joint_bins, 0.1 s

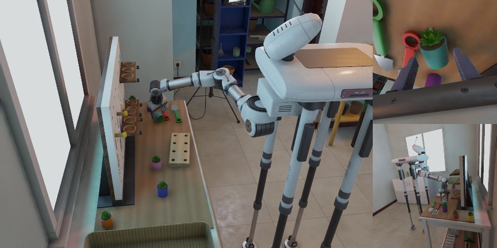R joints 78 101 -109 73 -94 74 -131, 680 -505 64, -2 -33 -94, 80 57 -22, 62. Torso joints 619. Base. Camera 679 1201 1116, -8 -83 -55, -100 9 0

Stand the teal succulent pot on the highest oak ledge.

127 126 127 126 127 126 128 145 128 128 128 128
